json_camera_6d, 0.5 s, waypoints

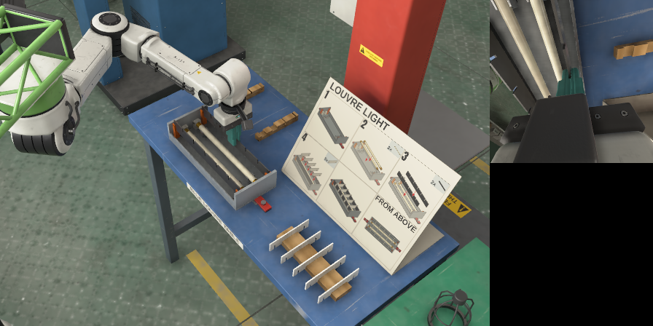R -30 -67 1633, 1 66 75, 80 -46 39, 2. Base. Camera 2061, -1 -66 -75
{"arm": {"position": [-0.030, -0.067, 1.633], "rotation": [-0.601, -0.595, 0.534, 0.799, -0.456, 0.391], "gripper": 0.002}, "base": [0.000, 0.000, 0.000]}

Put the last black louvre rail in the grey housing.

{"arm": {"position": [-0.030, -0.067, 1.633], "rotation": [-0.601, -0.593, 0.536, 0.799, -0.456, 0.391], "gripper": 0.022}, "base": [0.001, 0.000, 0.000]}
